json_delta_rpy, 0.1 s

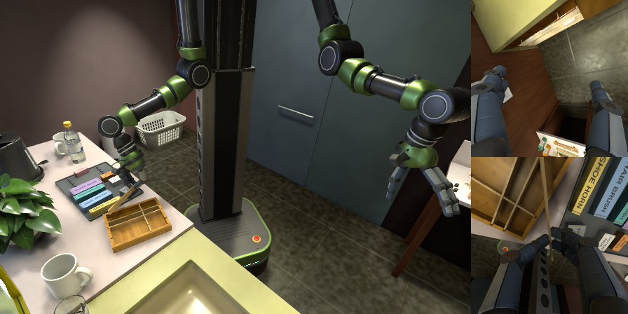R 195 -442 93, -7 -6 -100, -62 -78 10, 0, tips 0 -6 144, 12 7 146, -12 7 146. L 727 221 305, 48 0 -88, -88 0 -48, 126, tips 0 75 145, 12 -74 147, -12 -74 147. Base. Camera 1002 -383 711, -78 32 -54, 35 94 6

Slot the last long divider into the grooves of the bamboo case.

{"right": {"position": {"x": 15.9, "y": 5.3, "z": -0.1}, "rotation": {"roll": -0.3, "pitch": 0.4, "yaw": -3.9}, "thumb": {"thumb_x": 0.0, "thumb_y": -1.0, "thumb_z": 1.1}, "middle": {"middle_x": 0.0, "middle_y": -1.3, "middle_z": 0.4}}}
